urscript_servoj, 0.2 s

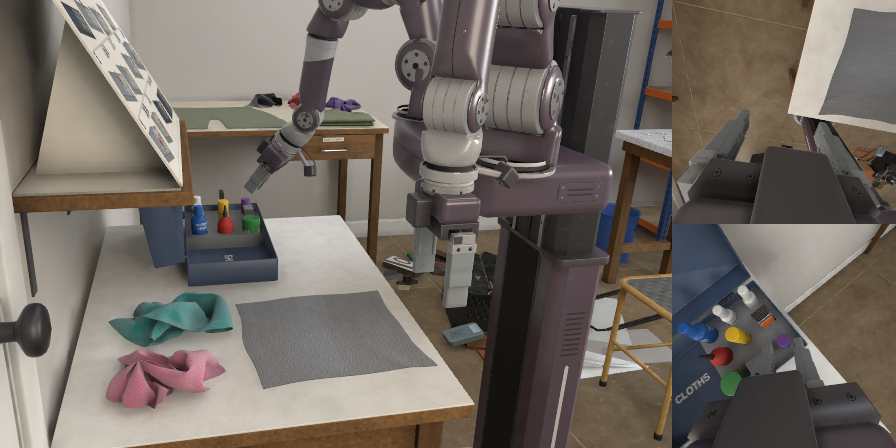R joints 45 15 76 79 -22 -27 7, 377 -457 110, 52 -30 -80, -50 -87 -1, 29. L joints 43 23 1 145 0 10 -42, 236 355 221, 0 0 -100, 1 -100 0, 94. Torso joints 787. Base. Camera 554 1064 574, -23 -91 -35, -97 23 3
servoj([0.7921, 0.2582, 1.3215, 1.3712, -0.3779, -0.4666, 0.1269]) # right
rq_move(176) # right
servoj([0.7566, 0.4083, 0.0222, 2.5373, -0.0049, 0.1725, -0.7417]) # left
rq_move(0) # left
set_torso([0.787])
set_base([0.000, 0.000, 0.0000])

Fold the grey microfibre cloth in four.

servoj([0.7635, 0.1726, 1.2886, 1.4433, -0.3140, -0.3535, 0.1502]) # right
rq_move(157) # right
servoj([0.7569, 0.4083, 0.0220, 2.5370, -0.0023, 0.1732, -0.7446]) # left
set_base([0.000, 0.000, 0.0002])
